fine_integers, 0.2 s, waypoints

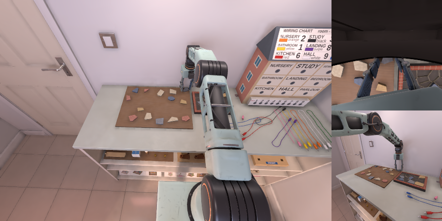R 742 14 35, 7 1 -100, 24 -97 0, 53. Base. Camera -4 137 706, 62 2 -78, 3 -100 0
74185,1435,3502,-31127,-3804,-1112,5280,0,0,0

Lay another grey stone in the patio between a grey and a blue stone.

73803,1111,5234,-31132,-3680,-1030,3759,22,16,-10
